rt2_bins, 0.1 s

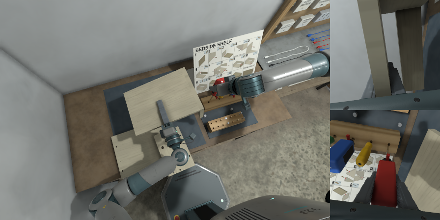R 582 -184 1083, 48 0 -88, 1 100 0, 42. L 580 108 1093, 100 1 -1, -1 -21 -98, 18. Base. Camera 292 183 1810, 33 -11 -94, -31 -95 0

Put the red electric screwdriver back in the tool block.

0 128 128 128 128 128 128 192 137 120 129 153 128 128 255 128 128 128
